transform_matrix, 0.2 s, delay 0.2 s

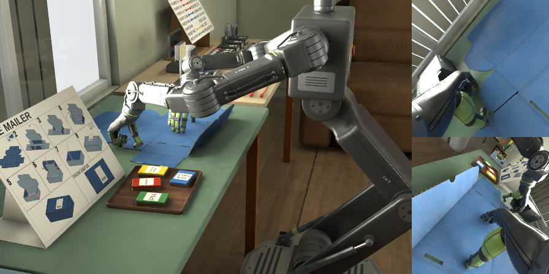R 478 -29 14, 0 4 -100, 5 100 4, 96, tips 15 -14 122, 21 106 124, 4 107 125, -13 107 122, -28 104 102. L 605 203 1, -17 4 -99, -96 23 17, 31, tips 16 -15 107, 16 -79 107, 6 -43 74, -10 -40 66, -22 -39 60. Base. Camera -142 1770 727, 27 -89 -37, -96 -29 -1
right matrix: -0.999 0.046 -0.003 0.478 0.045 0.998 0.037 -0.029 0.005 0.037 -0.999 0.014; gripper: 0.096; thumb: 0.015 -0.014 0.122; index: 0.021 0.106 0.124; middle: 0.004 0.107 0.125; ring: -0.013 0.107 0.122; little: -0.028 0.104 0.102
left matrix: -0.231 -0.959 -0.166 0.605 -0.973 0.226 0.045 0.203 -0.006 0.172 -0.985 0.001; gripper: 0.031; thumb: 0.016 -0.015 0.107; index: 0.016 -0.079 0.107; middle: 0.006 -0.043 0.074; ring: -0.010 -0.040 0.066; little: -0.022 -0.039 0.060
base: 0.000 0.000 0.000

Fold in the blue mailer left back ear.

right matrix: -0.999 0.038 -0.015 0.476 0.037 0.999 0.026 -0.030 0.016 0.025 -1.000 0.000; gripper: 0.091; thumb: 0.011 -0.008 0.123; middle: 0.004 0.100 0.127
left matrix: -0.232 -0.958 -0.169 0.603 -0.973 0.227 0.046 0.202 -0.006 0.175 -0.984 -0.001; index: 0.016 -0.079 0.108; middle: 0.006 -0.044 0.075; ring: -0.010 -0.041 0.066
